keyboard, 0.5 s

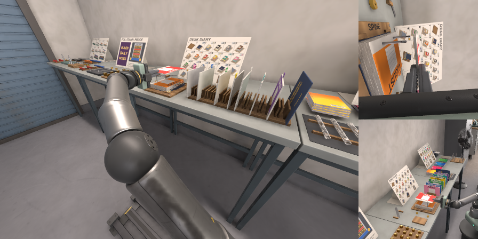R -121 148 666, 57 0 82, 0 -100 0, 3. Base. Head -9 34. Camera 256, 0 56 83, 100 0 0

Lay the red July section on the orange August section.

> f8 x3
